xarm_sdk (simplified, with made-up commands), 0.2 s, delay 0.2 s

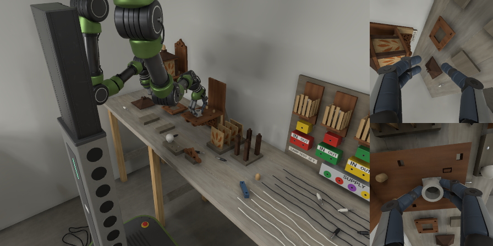R 564 100 957, 0 1 -100, -100 1 0, 30, tips 0 -24 144, 12 23 146, -12 25 146. L 442 379 1054, 62 42 -66, -54 -38 -75, 40, tips 0 29 146, 12 -28 146, -12 -28 147. Base. Camera -337 -1033 1711, 50 71 -50, 81 -59 -3
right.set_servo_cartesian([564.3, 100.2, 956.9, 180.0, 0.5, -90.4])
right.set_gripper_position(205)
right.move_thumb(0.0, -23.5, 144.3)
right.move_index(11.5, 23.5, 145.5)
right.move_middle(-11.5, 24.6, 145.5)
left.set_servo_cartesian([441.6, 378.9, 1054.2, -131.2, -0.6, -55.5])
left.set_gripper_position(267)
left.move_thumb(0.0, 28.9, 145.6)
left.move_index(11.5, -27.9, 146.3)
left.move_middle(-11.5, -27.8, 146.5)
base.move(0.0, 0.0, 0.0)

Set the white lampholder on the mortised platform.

right.set_servo_cartesian([563.8, 99.2, 954.0, 179.7, 0.2, -90.4])
right.set_gripper_position(118)
right.move_thumb(0.0, -24.0, 143.9)
right.move_index(11.5, 25.0, 145.6)
right.move_middle(-11.5, 26.2, 145.6)
left.set_servo_cartesian([442.9, 379.3, 1053.9, -131.2, -0.5, -55.5])
left.set_gripper_position(269)
left.move_thumb(0.0, 28.9, 145.9)
left.move_index(11.5, -27.6, 146.1)
left.move_middle(-11.5, -27.2, 146.3)
base.move(0.1, 0.0, 0.0)
